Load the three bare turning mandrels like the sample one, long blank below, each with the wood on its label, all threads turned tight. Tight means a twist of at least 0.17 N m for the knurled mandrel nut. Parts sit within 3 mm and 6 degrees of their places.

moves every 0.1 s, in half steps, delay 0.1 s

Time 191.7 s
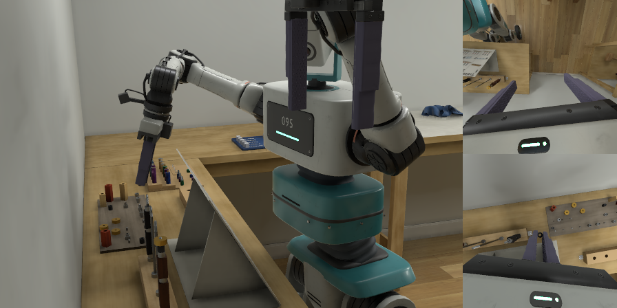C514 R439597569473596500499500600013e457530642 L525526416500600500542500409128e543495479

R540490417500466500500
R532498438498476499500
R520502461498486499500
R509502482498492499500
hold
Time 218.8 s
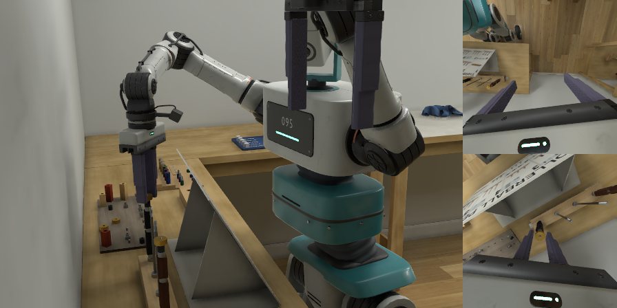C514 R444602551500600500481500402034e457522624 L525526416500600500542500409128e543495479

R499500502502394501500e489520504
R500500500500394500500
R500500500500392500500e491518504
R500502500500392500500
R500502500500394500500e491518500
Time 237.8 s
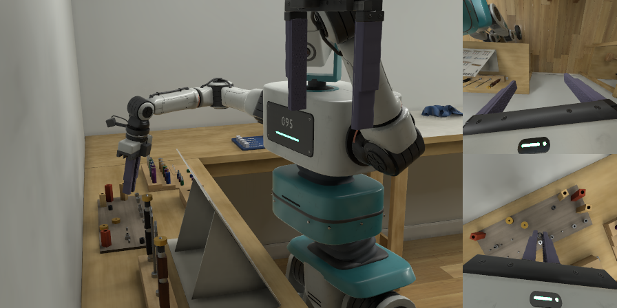C514 R417625635478597507530500595014e484559682 L525526416500600500542500409128e543495479

R533454404500486500500
R534454405501486498500
R534452405499484497500
R533452404498484499500e455458457
R533454404498484499500e455450448
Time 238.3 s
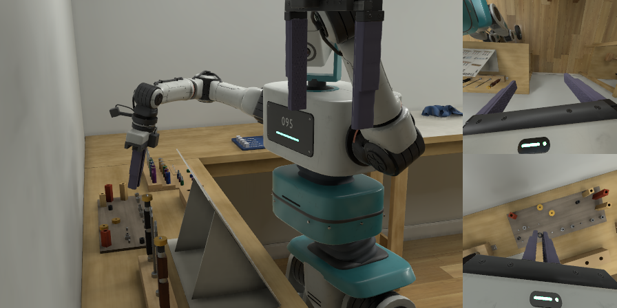C514 R426612609477597504516500599014e472550673 L525526416500600500542500409128e543495479

R534454405500484500500
R534454405500486500500
R534454405498486499500
R534458403498484499500e465452426
R534464401498484499500e469452419
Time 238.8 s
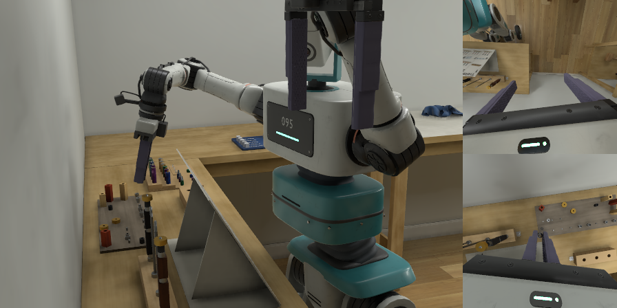C514 R435599583477597501502499600014e460537654 L525526416500600500542500409128e543495479

R535472399498484499500e474460415
R536480397498484499500e476466410
R534488396500484500500e480472407
R535498395498484499500e484478402
R537504396498484499500e490486405
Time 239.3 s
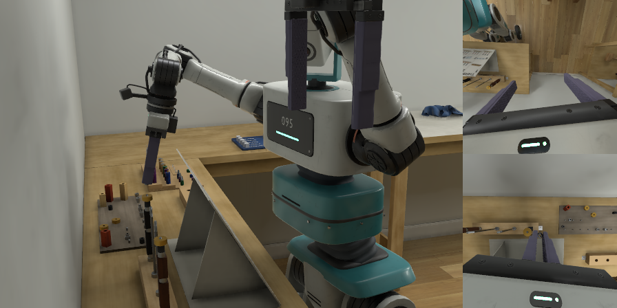C514 R445593555477597498487499599014e454528628 L525526416500600500542500409128e542495479

R537504400497486501500e496490406
R532504415497488501500e500496420
R522504439498490499500e502498447
R511502465
hold
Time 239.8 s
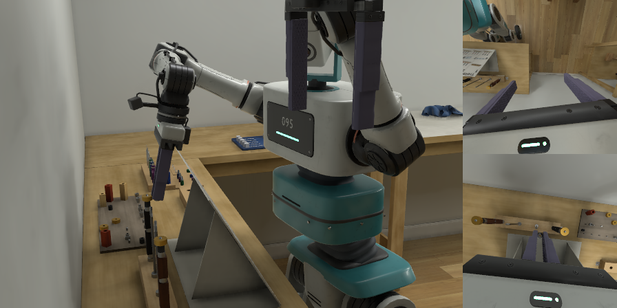C514 R453595532478597495476500597014e454526609 L525526415500600500542500409128e543495479

R501500498499500502500
hold
hold
R481500497
R466500492
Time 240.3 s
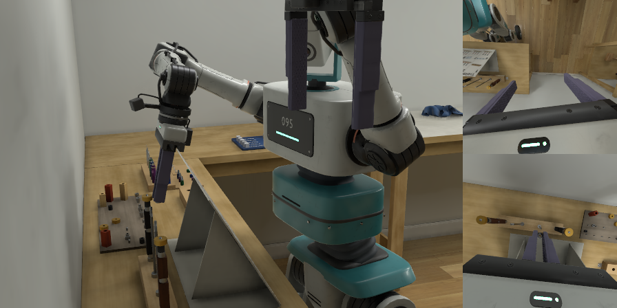C514 R453595531478597494476500597014e454526609 L525526416500600500542500409128e543495479

R474504494
R492510498
R500514500
R500524500
R500558500
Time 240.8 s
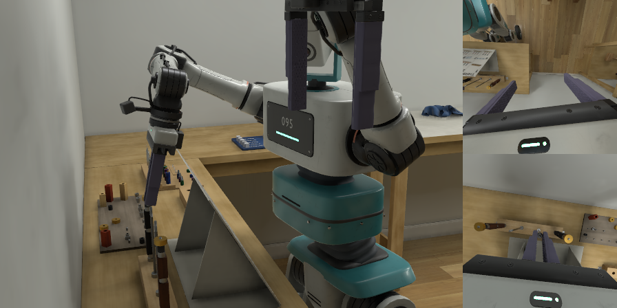C514 R449597530478597494476500597014e453529608 L525526416500600500542500409128e543495479

R500596500e486538493
R498612499e485544490
R498612499e485550486
R500610500e486552488
R500604500e489550486
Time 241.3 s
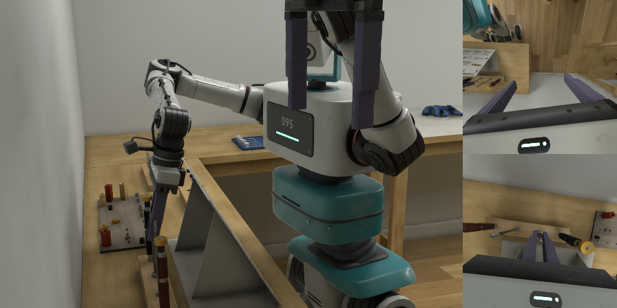C514 R448623531477597495476500597014e449541605 L525526416500600500542500409128e543495479

R500574500
R500540500
R500516500
hold
hold
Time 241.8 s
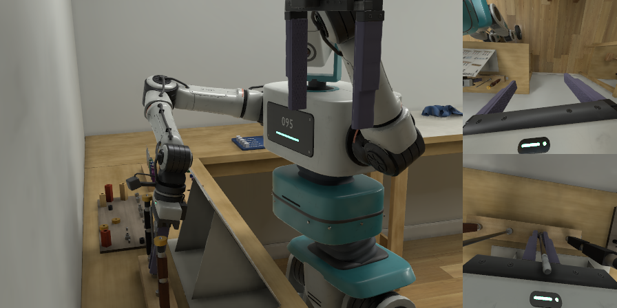C514 R448638530478597494476500597014e448547603 L525526416500600500542500409128e543495479

hold
R500498500500500500511
hold
R500500500
hold
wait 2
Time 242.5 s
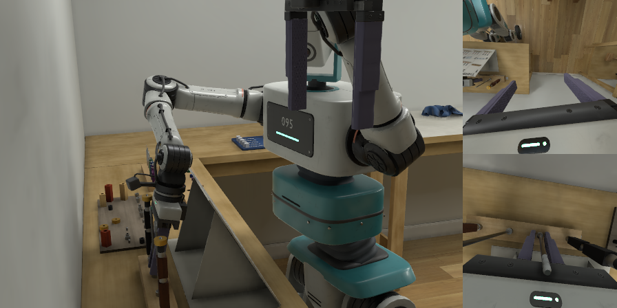C514 R448638530478597494476500597025e448547603 L525526416500600500542500409128e543495479

R500492500
R500476500
R500450500
R500422500
R502402501e511450514
R500394500e514446512
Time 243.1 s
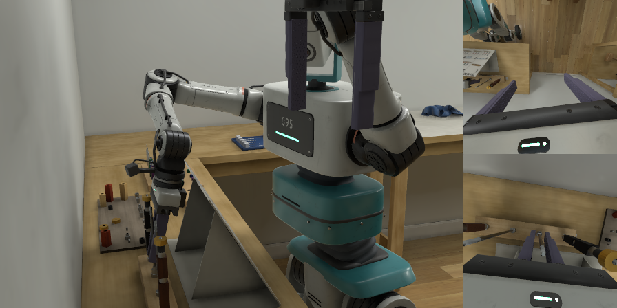C514 R448624531478597494476500597025e449539606 L525526416500600500542500409128e543495479

R500392500e516448513
R500394500e517452511
R495402513e515458519
R489416535500504500500
R480444562500508500500
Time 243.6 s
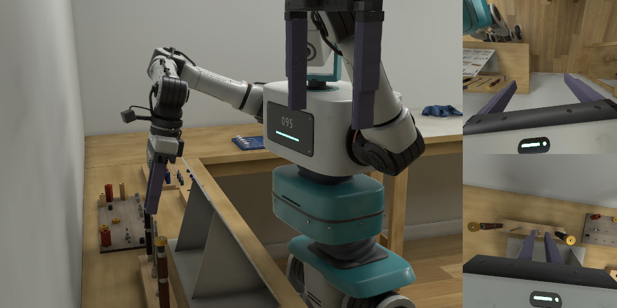C514 R448596533477597494476500597025e453527613 L525526415500600500542500409128e542495479

R474478588502510501500
R469502601502512501500e505510592
R468510603500514500500e511514598
R468512603500514500500e515522595
R468514603502512501500e518528592
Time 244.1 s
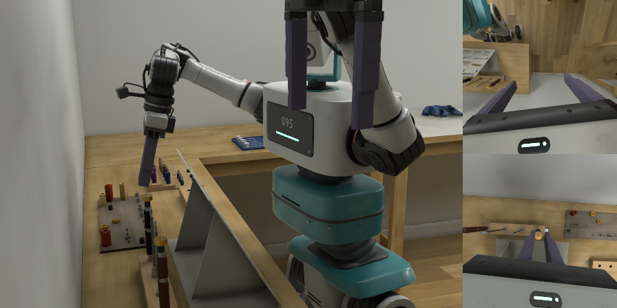C514 R440592557477597496487501599025e456530638 L525526416500600500542500409128e543495479

R468518603502512501500e523532588
R469520601502512501500e527534583
R470522599502512501503e532538579
R470526599502512501500e536542574
R470528599502512501500e542544573
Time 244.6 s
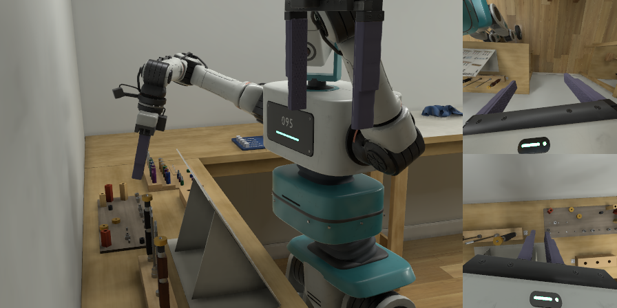C514 R432598585476597499498501600026e464541661 L525526416500600500542500409128e543495479

R468528598502514501500e544544567
R468528598502514501500e546544559
R470530599502512501500e549544554
R470528599502512501500e548542547
R470528599502512501500e549538540
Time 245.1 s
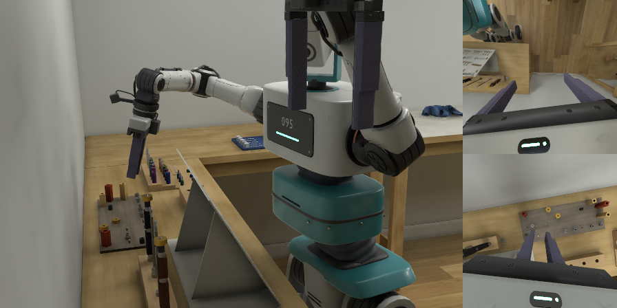C514 R424606612475597502510500600028e477553677 L525526416500600500542500409128e543495479

R468528598502512501500
R468528598499512502500
R470530599501512503500
R470528599502514501500
R468528598502514501500
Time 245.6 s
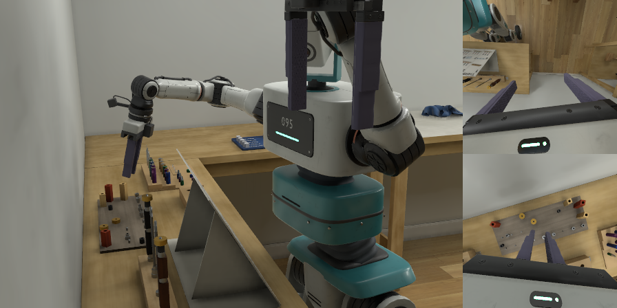C514 R415614640475597505521500598028e489562685 L525526416500600500542500409128e543495479

R468528598502512501500
R470528599501512503500
R470528599501512503500
R469530596502512501500
R471530593502512501500
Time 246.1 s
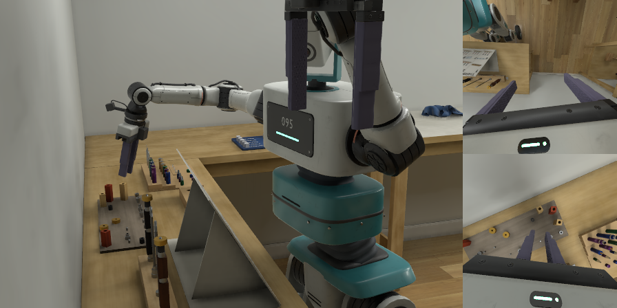C514 R407621667475597508532500595028e494564687 L525526416500600500542500409128e543495479

R476530573501510503500
R488532541
R495526515502502501500
hold
hold
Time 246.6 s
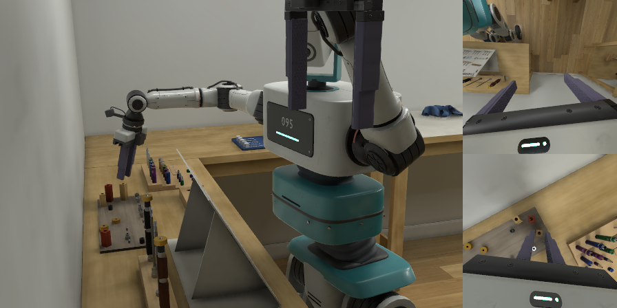C514 R403629680475596510538500593028e494564687 L525526416500600500542500409128e543495479

hold
R500500500
R498506499500496500500
R496516498500488500500
R496526498500486500500
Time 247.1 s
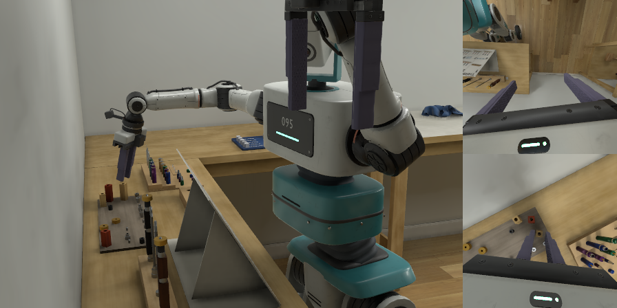C514 R403630680475596510536500593028e493564687 L525526416500600500542500409128e543495479

R498536499
R500536500500498500500
R500530500
R500520500
hold
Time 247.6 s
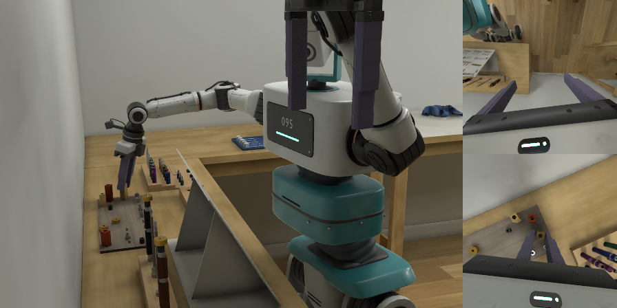C514 R402639680475596508531500595028e493563687 L525526416500600500542500409128e543495479

R500502500
R500500500500500500472
hold
hold
hold
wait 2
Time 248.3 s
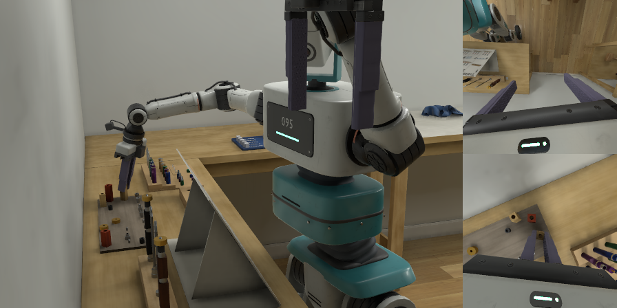C514 R402639680475596508531500595018e493563687 L525526416500600500542500409128e543495479

R500496500
R500484500e504506500
R502468496e506508501
R508450475500496500500e510506503
R517440448500494500500e510506503
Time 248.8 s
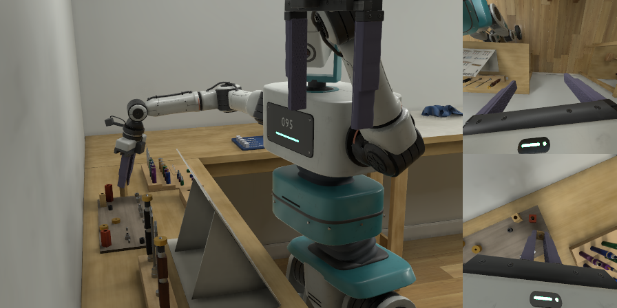C514 R403632678474596508530500596018e494565687 L525526416500600500542500409128e543495479

R525444425500492500500
R530456410498490499500
R533462404499490497500
R533462404499490497500
R533462404498490499500
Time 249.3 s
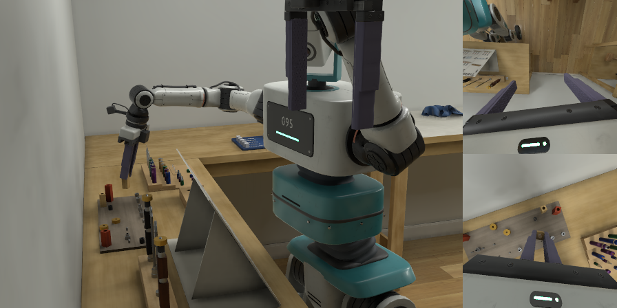C514 R411620654474596506521500598018e494564687 L525526416500600500542500409128e543495479

R533462404498488499500
R533462404501488498500
R533462404501490498500
R533462404498490499500
R533462404498488499500
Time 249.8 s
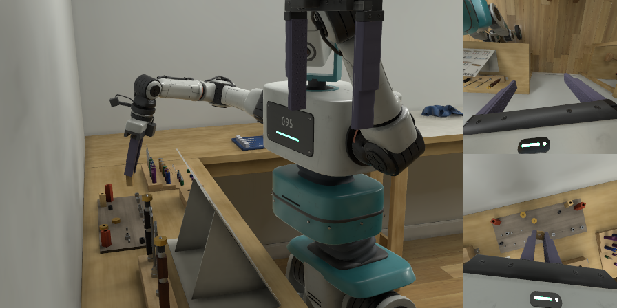C514 R420609628473596504511500599018e485558683 L525526416500600500542500409128e543495479

R530462405498488499500e455460466
R530460405498490499500
R530460405500490500500
R533462404500490500500
R533462404498490499500
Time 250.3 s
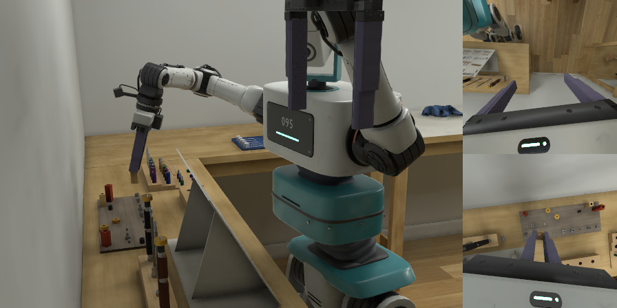C514 R428598602473596501502499600018e471546671 L525526416500600500542500409128e543495479

R533462404498488499500
R533462404498488499500e463444432
R531464404498490499500
R532470402498490499500
R533476400498488499500
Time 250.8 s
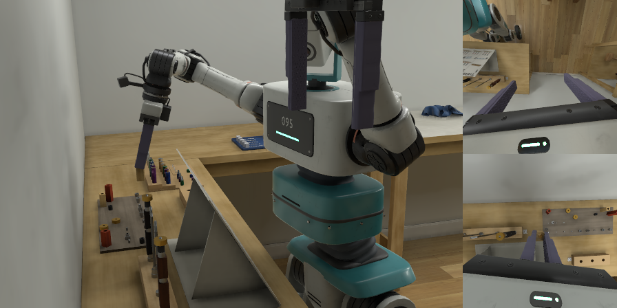C514 R437588576473596498492500600018e460532651 L525526416500600500542500409128e543495479

R534482401500488500500e477460412
R535490399500490500500e483462409
R534496398497490501500e486474408
R534502398497488501500e491482408
R532506402498488499500e495486408
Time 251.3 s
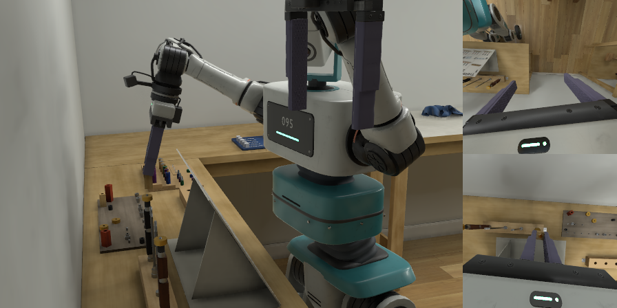C514 R447586548474596496481499598018e456524625 L525526416500600500542500409128e543495479

R531504408498490499500e500490412
R524504429497494501500
R515502456497496501500
R506500479
R501500494500498500500
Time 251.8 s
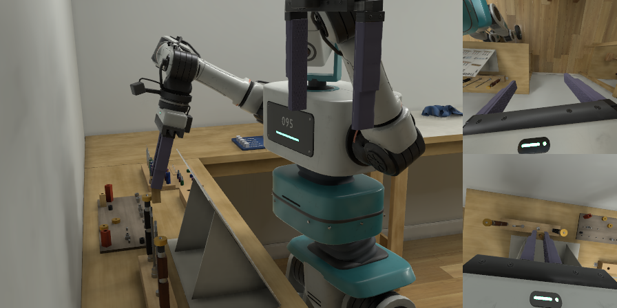C514 R452587531474596493476500597018e456522610 L525526416500600500542500409128e543495479

hold
hold
R489504499
R479508496
R481512497
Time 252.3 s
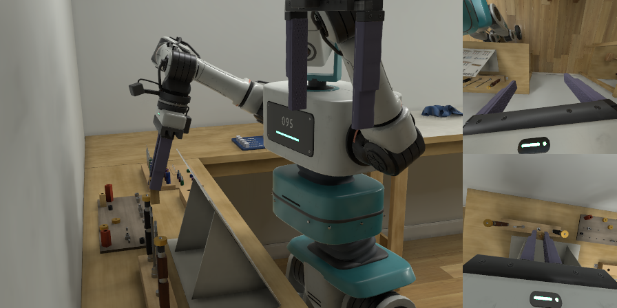C514 R450588531474596493475500597018e455523609 L525526416500600500542500409128e543495479

R489518499
R497532501
R500550500e492516498
R500570500e489524495
R500586500e486534493
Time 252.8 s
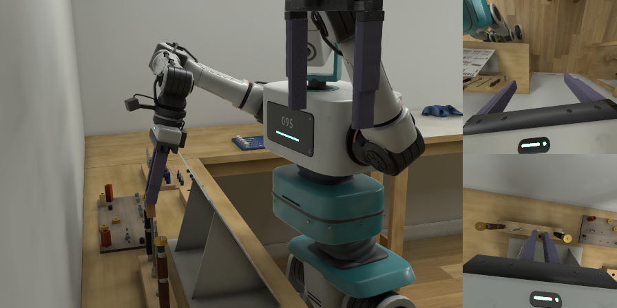C514 R449599531474596494475500597018e453528609 L525526416500600500542500409128e543495479

R500596500e485540490
R500594500e486540488
R500586500e488538489
R500574500
R500552500
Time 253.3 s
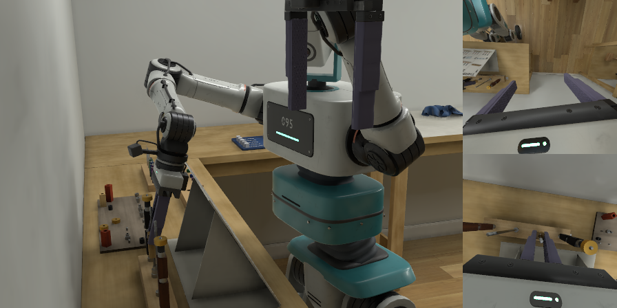C514 R449623531474596494475500597018e450538606 L525526416500600500542500409128e543495479

R500530500
R500512500
hold
hold
R500500500500500500511
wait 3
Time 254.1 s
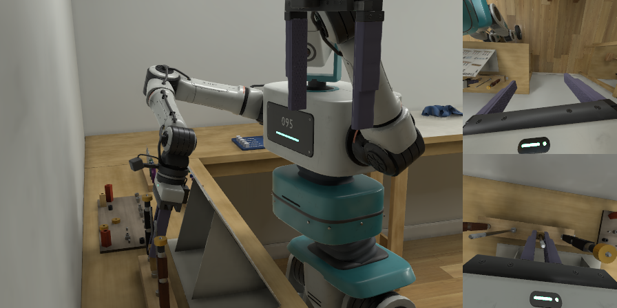C514 R449627531474596493475500597018e449541605 L525526416500600500542500409128e543495479

hold
hold
R500492500
R500476500
R500450500
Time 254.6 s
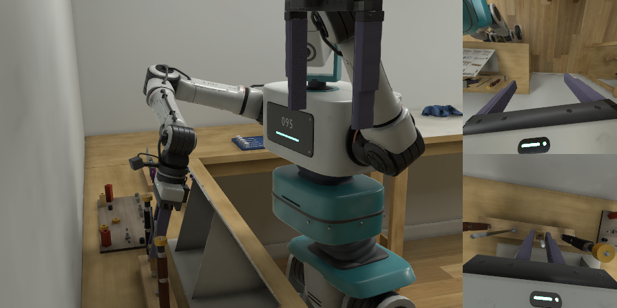C514 R449625531474596493475500597029e449539605 L525526416500600500542500409128e543495479

R500422500
R499404502e515452514
R500396500e518448514
R500398509e517454520
R495406527e515462532
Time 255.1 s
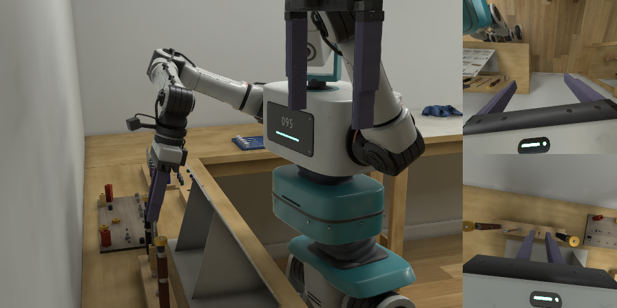C514 R449600531474596493475500597029e453528610 L525526415500600500542500409128e543495479

R487434552500502500500e510478555
R482472580500504500500e504498581
R476498600500506500500e502512598
R474508604e507520602
R476514605503504499500e512526600
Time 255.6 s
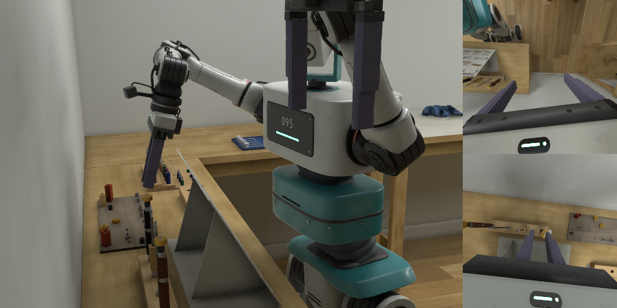C514 R444592553474596493478501598029e455528633 L525526416500600500542500409128e543495479

R477520603503506499500e518532597
R478528601e525538596
R477534598500504500500
R478540596502506501497
R480546593503506499500
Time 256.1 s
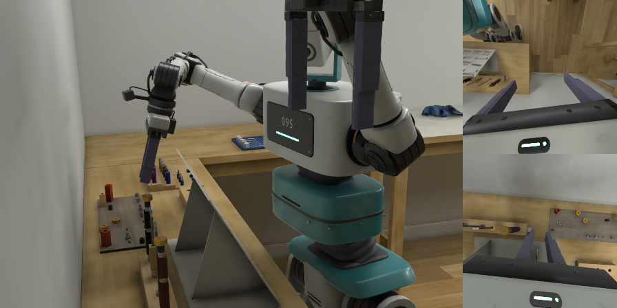C514 R437600581473596495483501598029e463539659 L525526416500600500542500409128e543495479

R479550590
R479552590500504500500
R479552590500506500500
R482552589502506501500
R480552588
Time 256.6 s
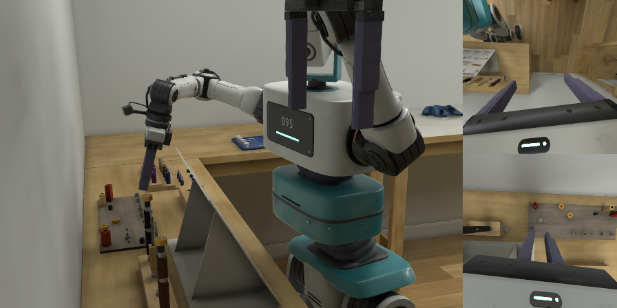C514 R432614606474596496487501599026e478555678 L525526416500600500542500409128e543495479

R479552590502504501500
R479554590500506500500
R479554590
R480552588502504501500e558532523
R482552585502506501500
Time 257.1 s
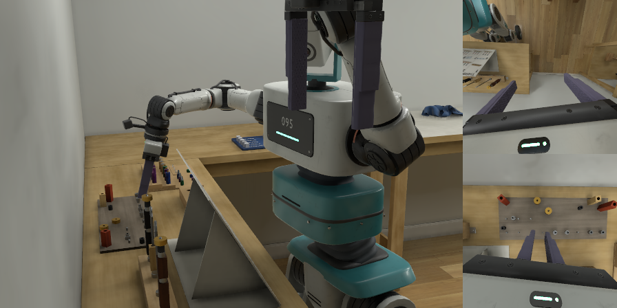C514 R426629630474596497491500600026e495565688 L525526416500600500542500409128e543495479

R485548564
R493542537
R495526513
R498512504
R500502500
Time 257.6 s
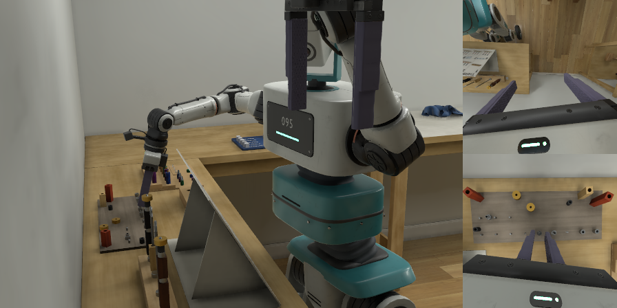C514 R424638640473596498492500600026e500567689 L525526416500600500542500409128e543495479

hold
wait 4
R499498497
hold
R500500500
hold
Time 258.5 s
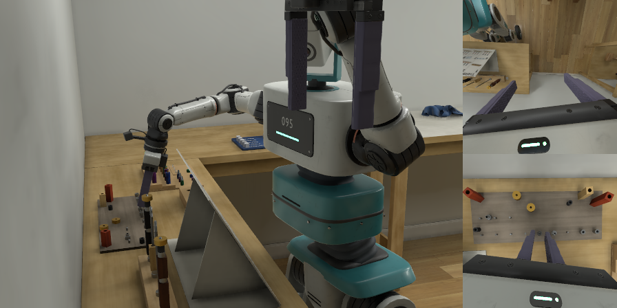C514 R424638640473596498492500600026e500567689 L525526416500600500542500409128e543495479

R500502500
R498508499
R498514499
R498524499
R498530499
R497528501
